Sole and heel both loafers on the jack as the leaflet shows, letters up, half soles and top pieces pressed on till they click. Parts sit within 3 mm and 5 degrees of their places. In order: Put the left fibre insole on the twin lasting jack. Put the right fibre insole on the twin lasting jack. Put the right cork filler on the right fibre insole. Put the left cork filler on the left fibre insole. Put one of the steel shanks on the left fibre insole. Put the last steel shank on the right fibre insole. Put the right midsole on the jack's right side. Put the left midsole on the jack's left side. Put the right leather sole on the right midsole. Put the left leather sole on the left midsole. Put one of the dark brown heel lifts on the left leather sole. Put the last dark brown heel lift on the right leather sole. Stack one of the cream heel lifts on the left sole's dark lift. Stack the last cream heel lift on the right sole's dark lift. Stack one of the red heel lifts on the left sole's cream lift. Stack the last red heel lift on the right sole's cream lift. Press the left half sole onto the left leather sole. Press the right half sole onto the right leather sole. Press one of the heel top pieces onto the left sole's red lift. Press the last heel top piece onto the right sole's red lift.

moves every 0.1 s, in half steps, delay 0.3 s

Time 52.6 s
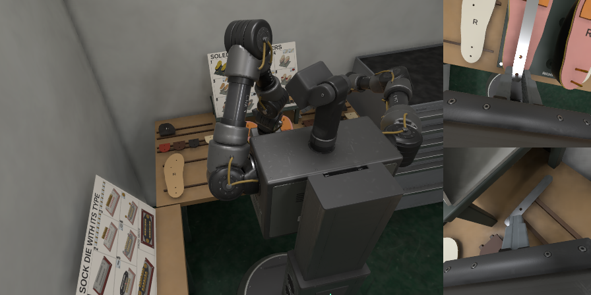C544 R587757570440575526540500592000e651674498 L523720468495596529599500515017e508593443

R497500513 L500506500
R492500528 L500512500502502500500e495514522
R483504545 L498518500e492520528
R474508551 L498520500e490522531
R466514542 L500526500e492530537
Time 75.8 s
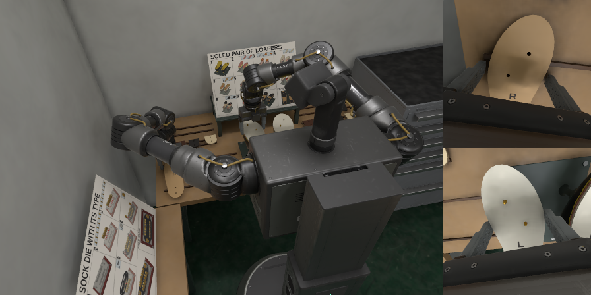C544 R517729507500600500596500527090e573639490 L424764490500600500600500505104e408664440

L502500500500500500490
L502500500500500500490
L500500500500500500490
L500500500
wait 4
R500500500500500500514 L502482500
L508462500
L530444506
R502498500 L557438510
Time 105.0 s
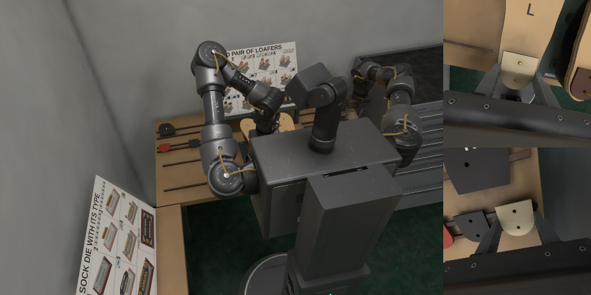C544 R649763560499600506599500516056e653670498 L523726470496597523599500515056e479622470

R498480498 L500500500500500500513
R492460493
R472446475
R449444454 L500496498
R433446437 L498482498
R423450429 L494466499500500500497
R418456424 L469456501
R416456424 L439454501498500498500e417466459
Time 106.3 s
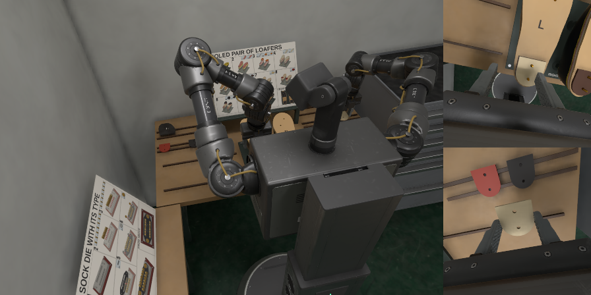C544 R625743537499600507599500516056e664655491 L513716471497597522599500515066e464615463

R416456424e457450507 L406536549
R415458422e451458511 L406540549496500501500
R415456422e438442507 L407540551
R416456424e429438505 L407540551496498499500
R416458424e425444504 L409540551
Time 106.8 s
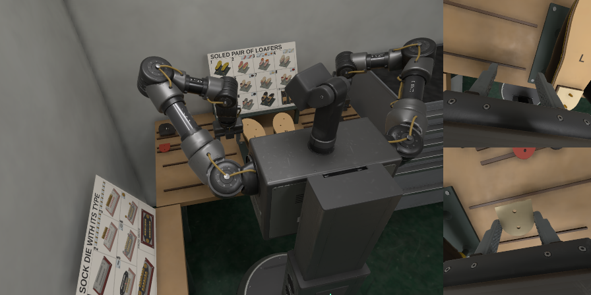C544 R604732519499600507599500516056e657642492 L487721479497598518599500515066e436626455

R413462423 L409540551496500501500
R413468421 L409538553498500500500
R411478419 L407540553498500500500
R411488419 L409540553498500500500
R413500421e392480501 L409540553498500500500
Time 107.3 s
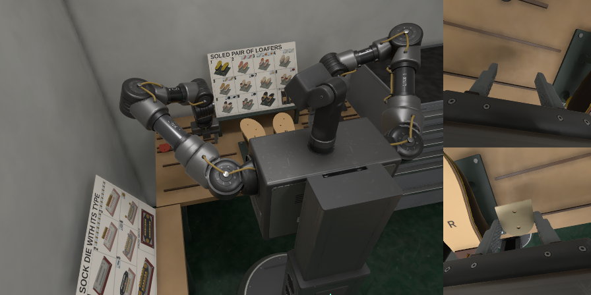C544 R583722500499600507599500516056e641629493 L464731491498599514599500515066e421638448

R421508427 L409538553496500501500
R439510444 L410538555
R457506460 L410538557498500500500e507542521
R480504482 L412538554498500498500e512544526
L414536554496500499500e519550533
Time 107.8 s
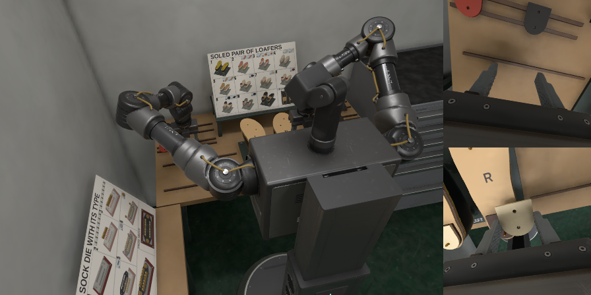C544 R562719481499600506599500516056e615624494 L441741504499599511599500515066e416647447

R500500500 L415536551e529550541
L423534550498500500500
L441526540
L461516529500500502500e536538535
L483508516500500502500e523526520
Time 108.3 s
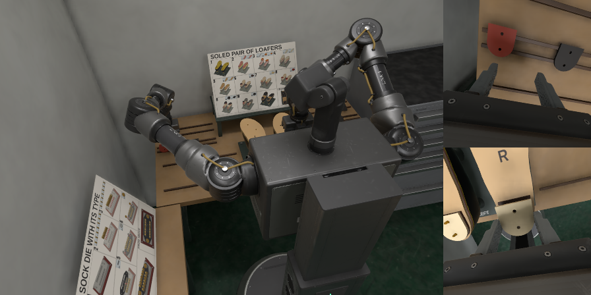C544 R556720476499600506599500516056e608624493 L418751517500600507599499515066e420659454

hold
R502502498
hold
hold
hold
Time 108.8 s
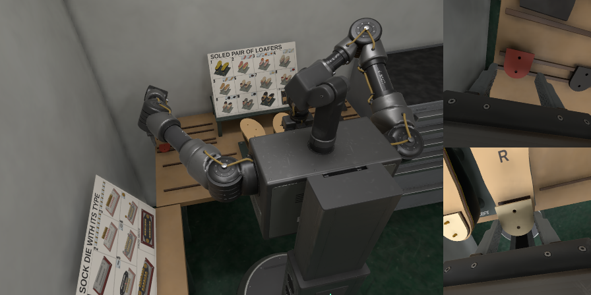C544 R556721476499600506599500516056e607624494 L409755522499600506599500515066e427667462

hold
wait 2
R500506500 L502512500
R500512500 L500524500
R500518500 L500534500
R500518500 L500534500
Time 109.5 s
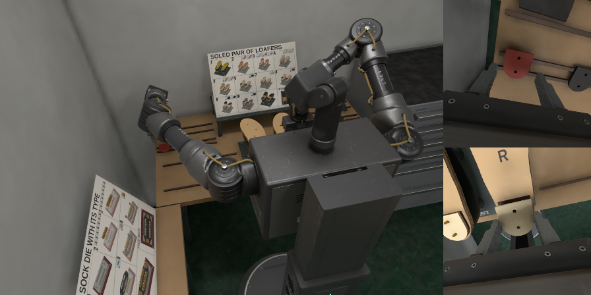C544 R556720476499600506599500516056e608624494 L409755523499600506599500515066e427666461

R502520500 L502532500
R502518500 L500524502
R502512500 L500514500
hold
hold
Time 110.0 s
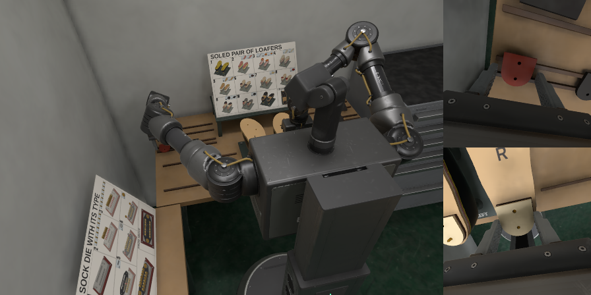C544 R556725476499600506599500516056e606627495 L409763523499600506599500515066e428671462

hold
R500500500 L500500500500500500460
L500500500500500500460
L502500500500500500460
L502500500500500500490
L500500500500500500490
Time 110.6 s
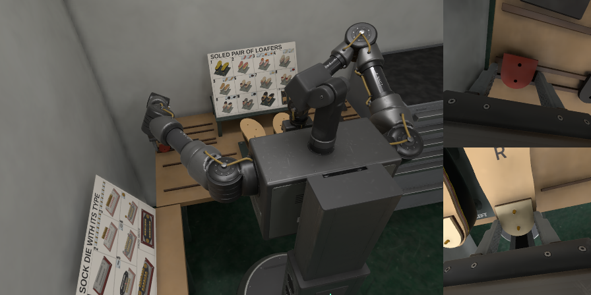C544 R556726476499600506599500516056e606628496 L409764523499600506599500515061e428672463

L500500500500500500490
hold
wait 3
R500500500500500500513 L502480498
L507462496
L533446484
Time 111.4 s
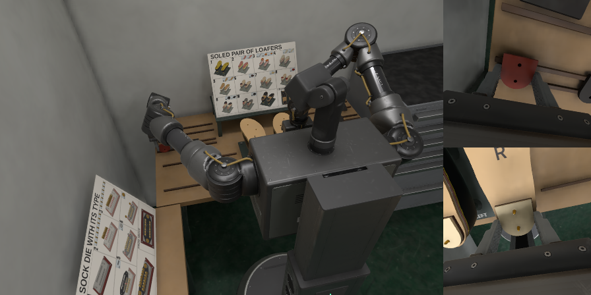C544 R556726476499600506599500516056e606628496 L409764523499600506599500515053e429672463

R500496500 L561444470
R502480500 L586446461
R505464503500500500497 L596450454
R520458526 L604454453
R539462555 L602454453e490466484
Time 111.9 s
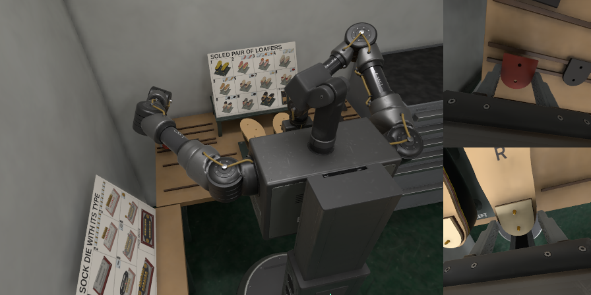C544 R556726476499600506599500516069e606628496 L417754519499600507599500515053e423665458

R558476579498500500500 L605456455e503454493
R567492592 L604456453e510452500
R570508595498500498500 L604458453e518452506
R568518594 L604458451e525450511
R563530591 L604458451e530450514
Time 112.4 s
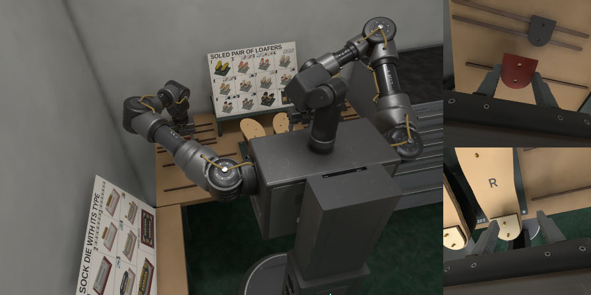C544 R564717487499600505599500516066e619624494 L442742508499600507599500515053e418655451

R562542589500500500500 L604456451e535458519
R562552587 L602456453e545446521
R560556585498500500500 L603456455e554442523
R559560583 L604456453e559446526
R559560583 L606458452e561456528
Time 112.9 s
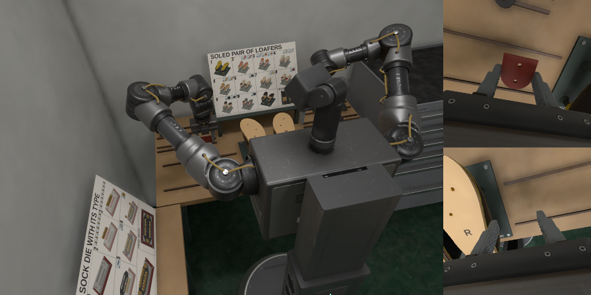C544 R581724510499600503599500516066e636631495 L467732496499600507599500515053e423643453

R557558584500502498500 L604462453
R557558584 L606470450
R557558584 L608478450
R560560585 L610488449
R555556582500500500500e485556516 L606498452
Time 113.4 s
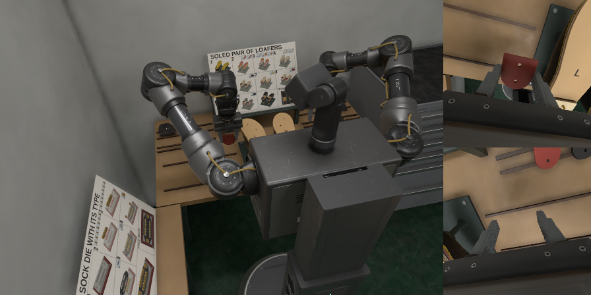C544 R595738531500600501599500515066e642643498 L492721485499600507599500515053e438631460

R551552575e479562517 L599506456
R538542559e482554512 L578510464498500498500
R525528540e483536508 L552508476
R511514520e489520505 L526504486e530496506
L509500494
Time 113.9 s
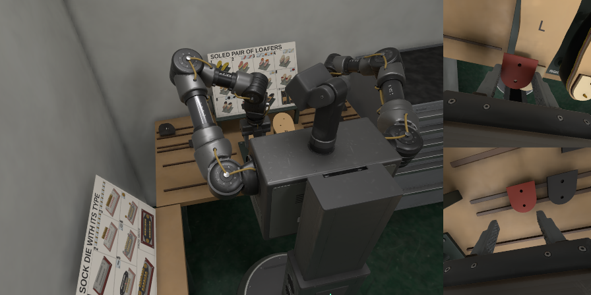C544 R610752550500600499599500515066e639656502 L518720473499600506599500515053e460626468

hold
hold
hold
R498512500 L498504500
R500522498 L498510500
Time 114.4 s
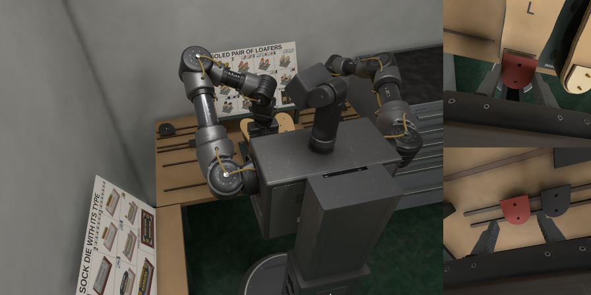C544 R612755554500600500599500515066e637661503 L523721471499600506599500516053e468625470

R500532498 L498514500
R500534500 L500514502
R500534500 L500514500
R500526500 L500512500
R500514500 L500508500
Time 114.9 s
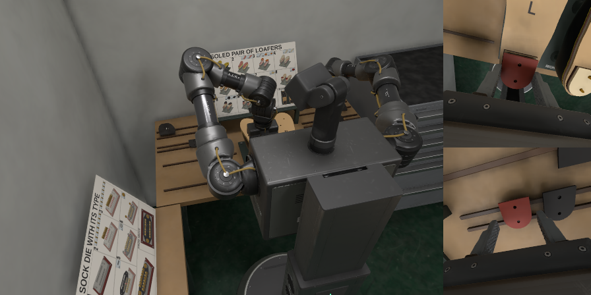C544 R612759554500600500599500515066e637663503 L522723471499600506599500516053e468627471

R500504500
hold
R500502500500500500460
R500502500500500500460
R500502500500500500460
R500502500500500500460
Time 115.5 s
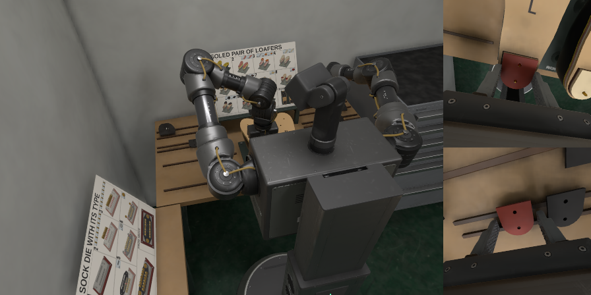C544 R612764554500600500599500515066e636667503 L523725471499600506599500516053e468629472

R500502500500500500490
R500502500500500500490
R500502500500500500490
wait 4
R500484498 L500500500500500500513
R497464495
R483442477
R465434452 L500498498
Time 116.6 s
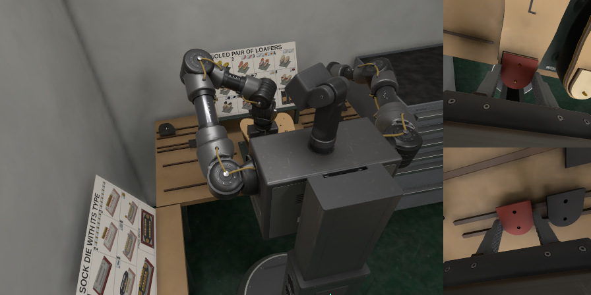C544 R612763554500600500599500515053e636667503 L523725471499600506599500516053e468629472

R450432431 L498482498
R446436422 L493466504502500500530
R441438417 L470462523
R441440417 L444470543502498502500
R439440417e492444490 L419482559504496501500
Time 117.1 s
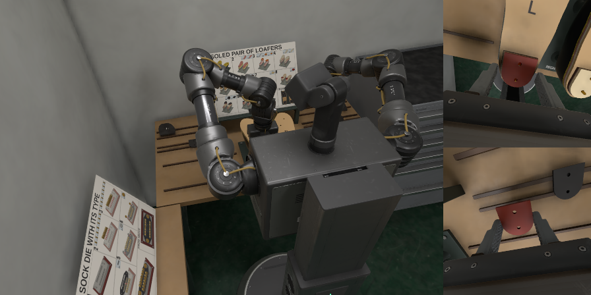C544 R605749544500600501599500515053e641657501 L522723471499600506599500516073e468628472

R439438417e481436490 L410492567
R441438417e475438489 L408504565504498501500
R444442420 L413508562
R464464447 L443508541
R485486477 L478502519502498502500
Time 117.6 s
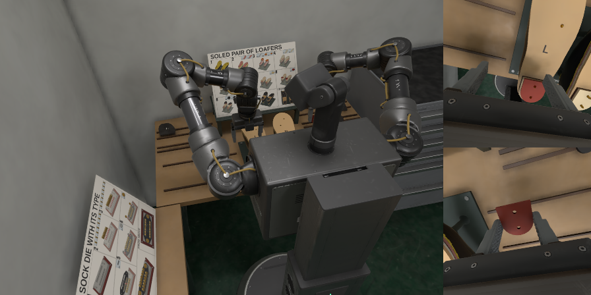C544 R590734524500600501599500515053e642645498 L506718483499600508599499517096e453626465

L499500504
hold
hold
hold
R498498498
